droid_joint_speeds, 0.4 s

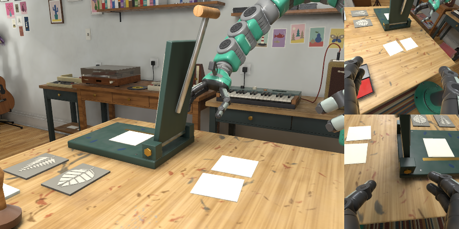R joints 11 8 17 28 31 10 -22, 656 -213 90, 51 54 -67, 78 -61 11, 89, tips 0 -54 146, 12 53 146, -12 52 147. L joints 12 5 27 21 2 27 0, 556 308 230, 29 -75 -59, -89 -44 12, 126, tips 0 75 145, 12 -74 147, -12 -74 147. Camera 837 637 308, -10 -96 -26, -99 10 -1

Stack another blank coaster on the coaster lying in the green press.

[-0.20, -0.09, 0.07, 0.16, 0.02, -0.20, 0.02, 0.29, 0.000, 0.000, 0.000, 0.000, 0.000, 0.000, 0.000, 0.000, 0.000, 0.00, 0.00, 0.00, 0.00, 0.00, 0.00, 0.00, 0.00, 0.000, 0.000, 0.000, 0.000, 0.000, 0.000, 0.000, 0.000, 0.000]
